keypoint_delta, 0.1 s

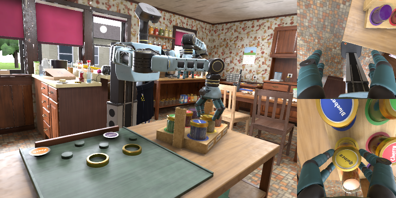R 283 227 852, 0 100 0, -72 0 69, 54, tips 19 -34 131, 19 36 131, -19 36 131, -19 -35 131. L 237 81 1223, 0 100 0, -58 0 -81, 112, tips 19 66 131, 19 -66 131, -19 -66 131, -19 66 131. Base. Camera 340, 1 19 98, 100 -5 0

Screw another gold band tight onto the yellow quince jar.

R500505499459499494541499507t500516498i502475495m502475495r502523495 L501500499
